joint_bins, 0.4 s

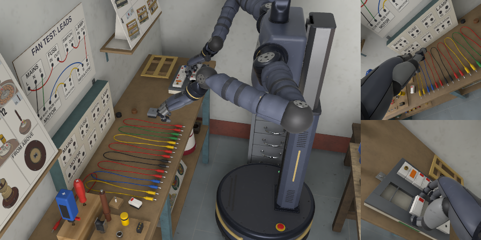R joints 87 62 -123 133 21 -65 99, 424 -232 851, 0 0 -100, 100 -7 0, 29, tips 14 17 124, 15 76 126, 7 45 63, -10 43 56, -22 41 51. L joints 68 107 -58 136 82 -62 35, 380 390 1069, 0 0 -100, -100 0 0, 0, tips 64 -96 80, 23 -80 105, 5 -84 111, -13 -78 106, -31 -69 91. Torso joints 703. Base. Camera 137 1464 1947, 17 -76 -63, -98 -19 -3

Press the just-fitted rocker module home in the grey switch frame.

129 128 128 129 129 128 127 93 129 126 128 128 131 128 128 128 133 128 126 134 127 127 131 128 128 128 128 128 128 128 0 128 128 128 128 128 128 128 128 128 128 128 128 128 128 128 128 128 128 128
